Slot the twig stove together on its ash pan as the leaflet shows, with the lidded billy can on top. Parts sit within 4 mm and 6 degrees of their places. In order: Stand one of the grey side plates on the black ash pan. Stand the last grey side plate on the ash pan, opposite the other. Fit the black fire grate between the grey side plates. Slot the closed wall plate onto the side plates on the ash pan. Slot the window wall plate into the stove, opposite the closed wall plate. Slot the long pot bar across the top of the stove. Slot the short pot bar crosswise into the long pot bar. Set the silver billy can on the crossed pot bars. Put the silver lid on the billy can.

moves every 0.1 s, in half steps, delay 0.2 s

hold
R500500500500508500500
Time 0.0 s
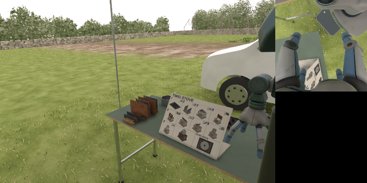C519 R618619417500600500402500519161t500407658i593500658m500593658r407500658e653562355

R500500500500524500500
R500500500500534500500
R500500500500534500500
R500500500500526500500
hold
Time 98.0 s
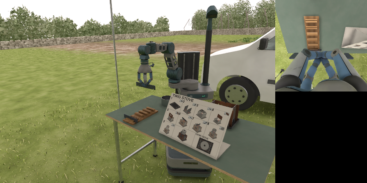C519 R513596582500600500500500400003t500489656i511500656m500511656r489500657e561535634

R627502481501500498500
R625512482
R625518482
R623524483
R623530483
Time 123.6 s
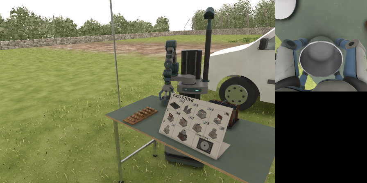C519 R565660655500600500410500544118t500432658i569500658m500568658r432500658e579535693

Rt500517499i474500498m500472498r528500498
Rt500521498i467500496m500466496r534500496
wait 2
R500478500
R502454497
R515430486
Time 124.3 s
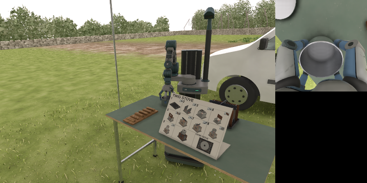C519 R565660655500600500410500544112t500435657i565500658m500565658r435500658e579535693

R528416471
R546412451502502501500
R559418439
R572428428501502498500
R576438422
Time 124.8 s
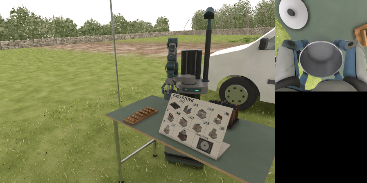C519 R572640648499600500410499544112t500435657i565500658m500565658r435500658e585530702

R579446418
R580452417500502500500
R583458416
R583462416500502500500
R584464414
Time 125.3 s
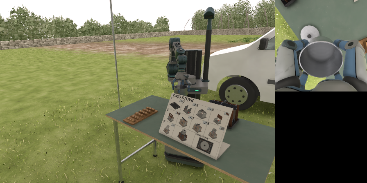C519 R593625627500600500411500546112t500435657i565500658m500565658r435500658e588529694

R584468414498502499500
R584470414498502499500
R584472414e539522413
R585474413500502500500e543528413
R585476413
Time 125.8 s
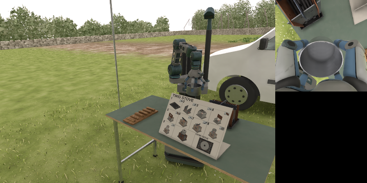C519 R615616604500600500412500548112t500435657i565500658m500565658r435500658e594532673

R586478411
R586480411498502499500
R586484411
R585490413
R578504420
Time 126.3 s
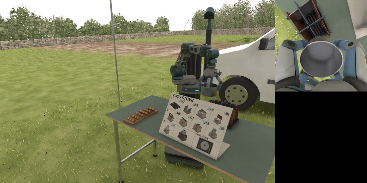C519 R637610580500600501413499549112t500435657i565500658m500565658r435500658e608539649

R566514434497502501500
R542524456
R523526477
R506518492
hold
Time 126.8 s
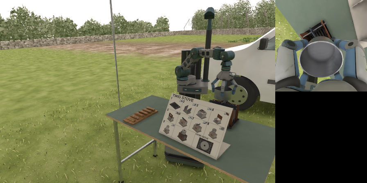C519 R654613563500600501414499550112t500435657i565500658m500565658r435500658e623548629

hold
hold
hold
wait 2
R500512500
R500524500
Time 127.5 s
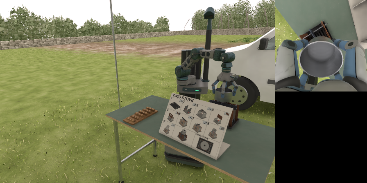C519 R654615563500600500414500550112t500435657i565500658m500565658r435500658e624549628

R500524500
R500518500
R501516503
R502514501e497512501
R500508500e498510499
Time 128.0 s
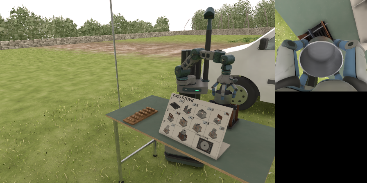C519 R654619563500600500414500550112t500435657i565500658m500565658r435500658e624550628

hold
hold
hold
Rt500515500i476501499m499475498r525501498
R500500500t500505500i492500500m500491500r508500500
